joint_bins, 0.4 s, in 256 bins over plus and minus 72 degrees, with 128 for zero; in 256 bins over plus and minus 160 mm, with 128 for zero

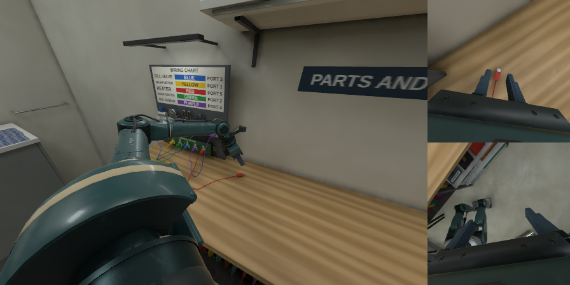R joints 26 117 0 123 -54 99 -150, 270 -375 303, 0 0 -100, 0 -100 0, 110. L joints 93 86 -101 95 95 -53 -12, 485 477 98, 47 -15 -87, -32 -95 0, 34. Torso joints 406. Base. Head 57 29. Camera 78 77 501, 47 74 -48, 84 -54 0

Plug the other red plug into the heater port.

128 128 128 128 128 128 128 255 135 125 107 125 132 141 122 78 128 128 128 128 128 128
